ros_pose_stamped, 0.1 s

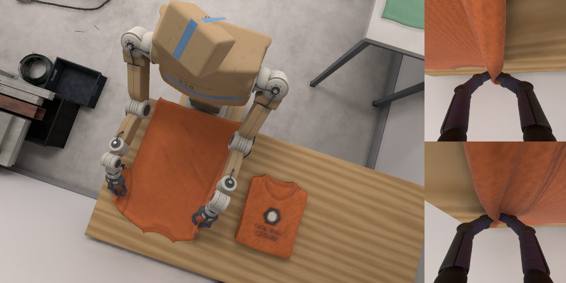R 675 -257 16, 69 9 -72, -6 100 6, 1, tips 0 -6 146, 0 11 146. L 674 171 88, 66 -20 -73, 22 97 -7, 2, tips 0 6 146, 0 -13 147. Base. Camera 396 142 1216, -10 -3 -99, -31 95 0
right_pose: {position: {x: 0.6749, y: -0.2568, z: 0.0155}, orientation: {x: -0.015, y: 0.928, z: 0.040, w: 0.371}}
right_gripper: {position: 0.0006}
right_thumb: {thumb_x: 0.0000, thumb_y: -0.0061, thumb_z: 0.1463}
right_index: {index_x: 0.0000, index_y: 0.0112, index_z: 0.1461}
left_pose: {position: {x: 0.6738, y: 0.1711, z: 0.0878}, orientation: {x: 0.090, y: 0.925, z: -0.071, w: 0.363}}
left_gripper: {position: 0.0020}
left_thumb: {thumb_x: 0.0000, thumb_y: 0.0057, thumb_z: 0.1465}
left_index: {index_x: 0.0000, index_y: -0.0129, index_z: 0.1467}
base: {forward: 0.0000, left: 0.0000, turn_left: 0.000}

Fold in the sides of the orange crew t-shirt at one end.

right_pose: {position: {x: 0.6740, y: -0.2558, z: 0.0105}, orientation: {x: -0.016, y: 0.930, z: 0.040, w: 0.366}}
right_gripper: {position: 0.0000}
right_thumb: {thumb_x: 0.0000, thumb_y: 0.0160, thumb_z: 0.1332}
right_index: {index_x: 0.0000, index_y: -0.0203, index_z: 0.1281}
left_pose: {position: {x: 0.6740, y: 0.1449, z: 0.0932}, orientation: {x: 0.110, y: 0.923, z: -0.079, w: 0.361}}
left_gripper: {position: 0.0000}
left_thumb: {thumb_x: 0.0000, thumb_y: -0.0055, thumb_z: 0.1413}
left_index: {index_x: 0.0000, index_y: 0.0036, index_z: 0.1402}
base: {forward: 0.0001, left: 0.0000, turn_left: 0.000}
